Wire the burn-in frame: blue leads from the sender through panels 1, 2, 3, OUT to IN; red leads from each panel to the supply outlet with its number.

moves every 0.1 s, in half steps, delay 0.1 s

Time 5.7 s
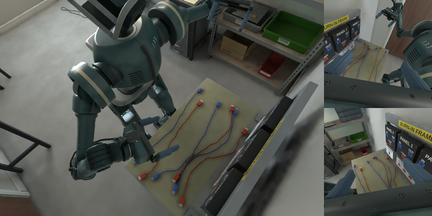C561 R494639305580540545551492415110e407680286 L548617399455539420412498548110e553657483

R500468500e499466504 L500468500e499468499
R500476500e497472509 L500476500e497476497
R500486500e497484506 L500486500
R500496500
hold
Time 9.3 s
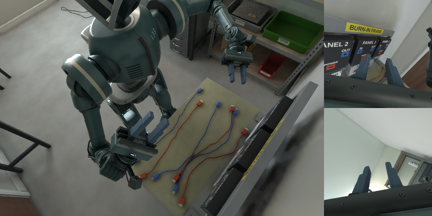C561 R494596296568435535571570493035e418690304 L562649355492513401402479505034e552649483

R546520470530502518500 L510542493499486507500
R541520476526504517500 L506536494499488507500e518464496
R534518483521504515500 L501528496500490506500e525452491
R534518486518504513500 L504526496500490506500e524456490
R541528490521506515500 L506532497500488506500e518474487
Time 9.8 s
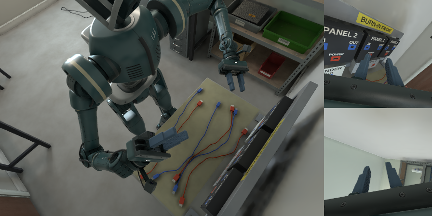C561 R505601288579441517558580512035e411685299 L564660353503511401404473494034e555643482

R549540493526510520500 L503536497501486507500
R542550505523514520500 L500536494503486506500
R528560514517520520500 L499534493503486506500
R511566511511524525500 L500530494504484507500
R499568501506526528500 L500524494506484506500
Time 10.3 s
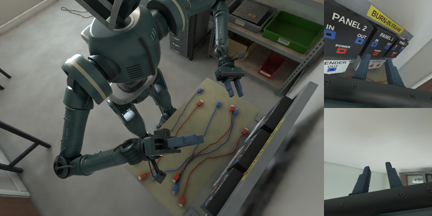C561 R516613289588453497546586522035e397665285 L565668352515512402407468482034e559642478

R496566499503524531500 L500524494507486504500
R497564497500522531500 L501524496509486506500
R496564496499518533500 L503522497510486504500
R496564499497516534500 L503522497511488503500
R494564500496512535500 L504524499513490504500
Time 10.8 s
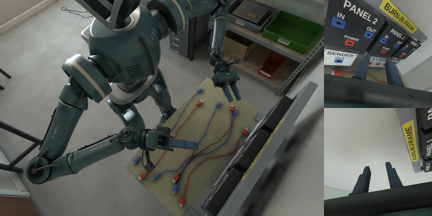C561 R514631288595480475524596516035e390648280 L565675350528520406413465466034e561645474

R496564501497510537500 L504524499513490504500
R494564503497508537500 L504526499513490504500
R496566504496506535500 L504526499513490504500
R496568504496502535500 L506526500513490504500
R496566507497500537500 L506528500514490503500
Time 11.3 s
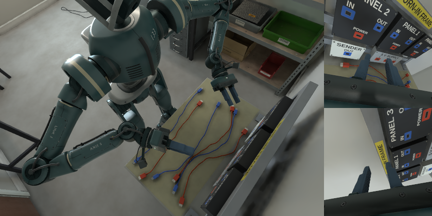C561 R513649289594511467492599512035e391645278 L566682350536532412418467454034e563648469

R494566506496500538500 L508530500514490503500
R496566504496498538500 L508530497513492504500
R497568503497496537500 L508530497514492506500
R497568503496496535500 L507530499516492504500
R497566503496496535500 L510530499514492503500
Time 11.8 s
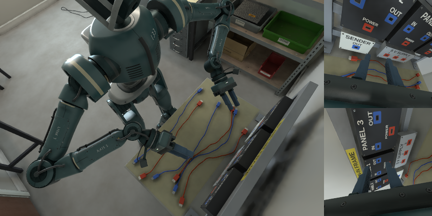C561 R511668290585542467458590508035e396645277 L568690349542544421423470443034e565650464

R497568500496496538500 L510532496514490503500
R499568496497498537500 L510532496514490503500
R499568493497498537500 L510532496514490503500
R500568489497500537500e547506493 L513532496513490504500
R500568483496502535500 L514532494513490504500
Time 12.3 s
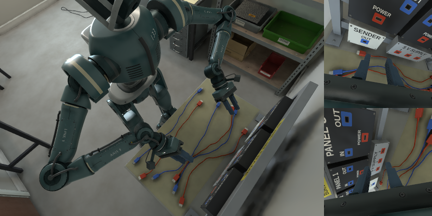C561 R510686290566568468429571503035e406648275 L571699348547556431430477433034e566654457

R500568477495504537500 L514532494513490501500
R500566475495508537500 L513532493513490501500
R500562472493510535500 L513532490511488503500
R498560467492512534500 L513532490511488503500e504512462
R497556466490516533500 L514530491511488500500
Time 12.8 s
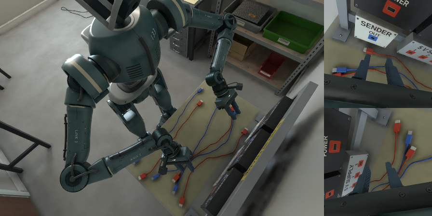C561 R510705284538584462410543505035e420651274 L575708346552564443437483424034e567658448

R496550465487518530500 L515528490511488500500
R496544465486518528500 L513530490511486500500
R494538466487520527500 L513528490510486499500
R493532468483520526500 L511526489510486499500
R491526469482520524500 L511524489510486499500
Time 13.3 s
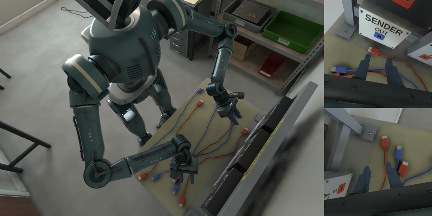C561 R508718274506585448403517517035e436656277 L578716344558570457447491415034e567662438

R491520472483520523500 L511522489508488497500
R491514477483520520500 L510520490507488499500
R493508484485516516500 L506514491506490500500
R494504492489510511500 L503508494504494499500
R496502496 L501504499
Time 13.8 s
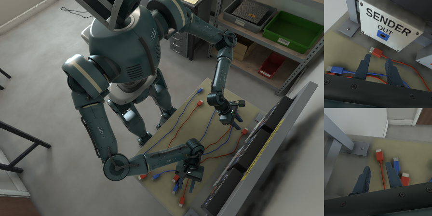C561 R506722267479574436406501533035e448659283 L581722341562572470458499409034e565666428

L500502500
hold
hold
L506502497500492500511
L511506494500482500500
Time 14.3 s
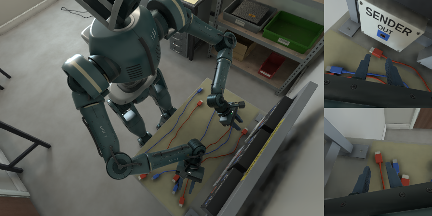C561 R506722266476572435406500534035e450659284 L581722341563572472459500409034e564667427

L518510490500472500500
L523514489500466500500
L525514489500464500500
L524516490500464500500
L521518490499468499500
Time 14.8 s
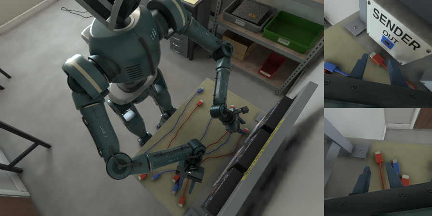C561 R506722266476572435406500534035e450659284 L587726338569572491487500401045e561670417

L518522490499474499500
L513528496500482500500
L510534501500488500500
L509538506501484501500
L504522513503474500500
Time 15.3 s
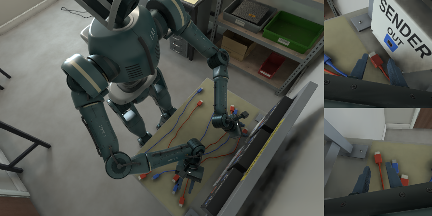C561 R505722267477572435406500534035e449659284 L588732337569572504507499400045e555673407

L500512517503466500500
L487500513500464500497
L485496516500462500500
L487498516500462500500
L487500516499464499500
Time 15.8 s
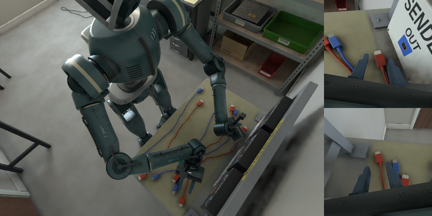C561 R506722266476572435406500534035e450659284 L587734341564572528539501408042e549674399

L487498516499464499495
L487498516500462500500
L489498514500464500496
L489500511500472500500
L492500509500480500500
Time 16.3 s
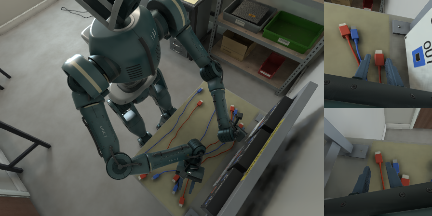C561 R506722266476572435406500534035e450659284 L583734345551572547568500427034e544673391

L496500504500488500500
hold
hold
hold
R496506487 L503500500500504500505
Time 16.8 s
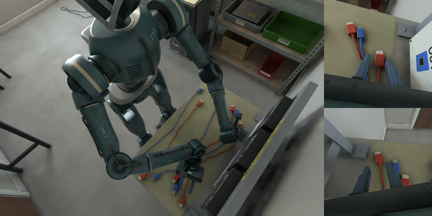C561 R506722266476572435406500534035e450659284 L582734346547572551573500432034e542673388

R491514475 L503500500499506499500
R484526462 L503502497500508500500
R483534455 L503502497499510501500
R484538462 L506500500500508500500
R490538479 L506500503500504500500
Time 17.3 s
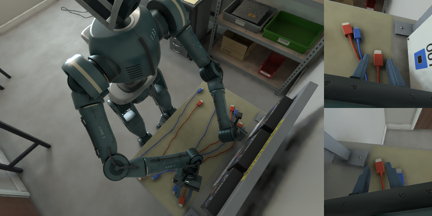C561 R502729257476572435406500535035e447660283 L583734346550572547568500427039e544673390

R497530492 L504500501
R500520497e507502504
R500512500 L501500501
hold
hold
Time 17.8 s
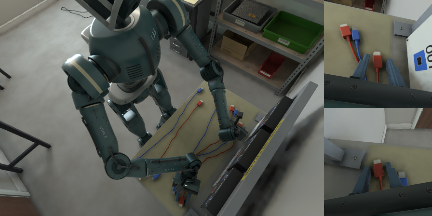C561 R501735256476572435406500534035e447662284 L584734346551572547568500426039e544674391

R500498500500500500475 L500500500500500500471
hold
hold
R500500500
hold
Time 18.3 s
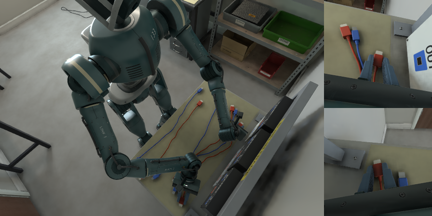C561 R501734256476572435406500534020e447662284 L584734346551572547568500426020e544674391

hold
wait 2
R499490504500498500500 L497490500500504500500
R497478509500492500500 L492480500500510500500
R496464516500484500500 L483470503500516500500
R497454528499478501500 L473464502500524500500
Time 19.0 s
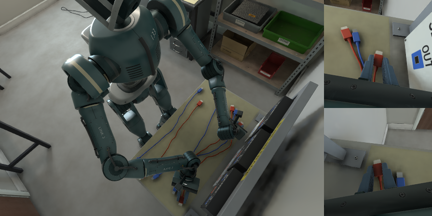C561 R501731257479572434405500530020e446661283 L583731346553572544564500423020e546674394

R500454537499476501500 L466468495501530501500e521500532
R506458540500472500500 L462478490503534500500
R512462540500470500500 L463482483503536500500
R516464538500472500500 L466484480500536500500
R524462532500472500500 L472484475500536500500
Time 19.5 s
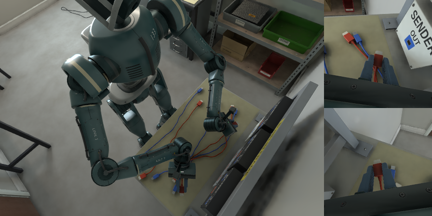C561 R503720267496572431400500505020e439655278 L573723343564572526537500407020e551675402

R528464528500472500500 L474486472501536501500
R531464525499472499500 L476486468501536501500
R531464522499470499500 L479486468500536500500
R531464522500470500500 L479486468500538500500
R530464524500472500500 L477490469500538500500
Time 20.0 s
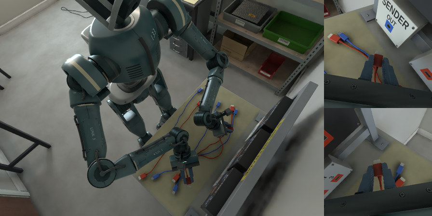C561 R511710274516572432403500478020e439650276 L567719335569572502503500400020e553673404

R530462527500472500500 L474492469499538501500
R527464530500470500500 L476496470499536501500
R523464531500470500500 L477498472501536501500
R520464534500470500500e499472493 L476502468501538501500
R519464535499472499500 L481506465500536500500
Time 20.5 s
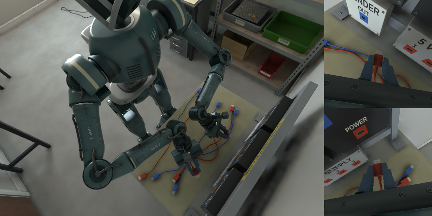C561 R518700282533572440412500452020e439645274 L560718327565572478468500405020e556671406

R517464537499472499500 L486510463500536500500
R517464537500472500500 L491510458500536500500
R517464534500472500500 L495512453500536500500
R520472523500478500500 L505512455500530500500
R523480508500484500500 L512510459500522500500
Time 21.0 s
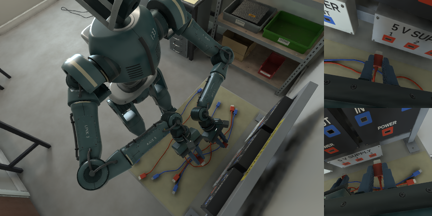C561 R523690292548572450428500431020e439638273 L557720315555572457438500421020e558668406

R521488498500490500500 L515504470500512500500
R516494493 L511502483
L507500493
R501500499 L503500497
hold
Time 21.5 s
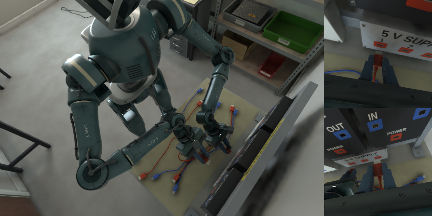C561 R527688291551572453432500426020e439636273 L560721309551572453433500426020e558667404

hold
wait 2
L507494493500500503500
L513490487
L515492487500500503500
L514498489
